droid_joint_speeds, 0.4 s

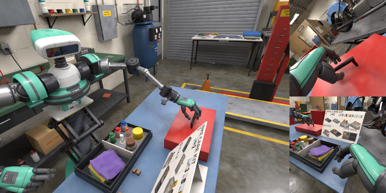R joints 43 102 -52 101 161 -45 -41, 449 -369 140, -2 63 -78, 95 26 18, 20, tips 15 29 124, 23 65 125, 7 64 125, -10 40 66, -21 39 60. L joints 101 35 -112 58 42 -29 72, 792 283 108, 42 5 -91, -90 -11 -43, 34, tips 15 -22 124, 24 -72 126, 6 -71 125, -10 -40 66, -22 -39 60. Torso joints 227. Base. Camera 983 -445 663, -51 70 -49, 82 56 -5

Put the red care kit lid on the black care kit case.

[0.00, 0.00, 0.00, 0.00, 0.00, 0.00, 0.00, 0.79, 0.000, 0.000, 0.000, 0.000, 0.000, 0.000, 0.000, 0.000, 0.000, 0.000, 0.000, 0.000, 0.000, 0.000, 0.000, 0.01, -0.06, -0.09, -0.08, 0.02, 0.04, 0.07, 0.64, 0.000, 0.000, 0.000, 0.000, 0.000, 0.000, 0.000, 0.000, 0.000, 0.000, 0.000, 0.000, 0.000, 0.000, 0.000, 0.001, 0.000, 0.000, 0.000]
